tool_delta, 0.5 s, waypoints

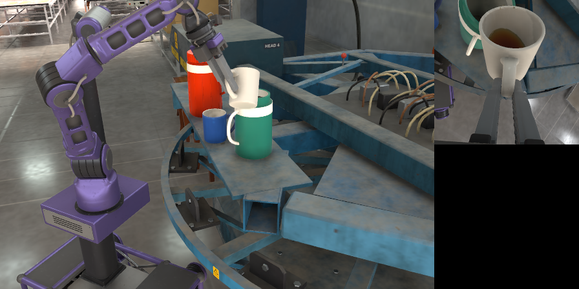R 22 324 1013, 43 90 6, 75 -32 -58, 14. Camera 573, -1 43 90, 100 3 0

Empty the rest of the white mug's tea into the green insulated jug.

R520507504493490500486
